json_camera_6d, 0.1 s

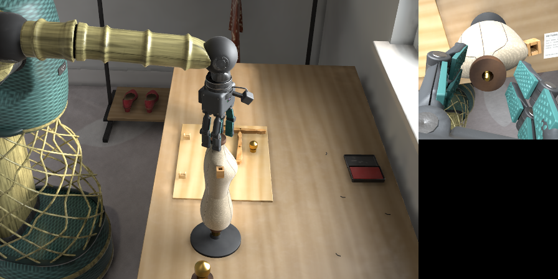R 22 -10 1462, 0 81 59, -47 52 -71, 60. Base. Camera 1220, 1 -81 -58
{"arm": {"position": [0.022, -0.010, 1.462], "rotation": [0.881, 0.279, -0.381, -0.472, 0.518, -0.713], "gripper": 0.060}, "base": [0.000, 0.000, 0.000]}

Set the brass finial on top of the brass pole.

{"arm": {"position": [0.023, -0.018, 1.455], "rotation": [0.881, 0.278, -0.382, -0.472, 0.517, -0.714], "gripper": 0.060}, "base": [0.000, 0.000, 0.000]}
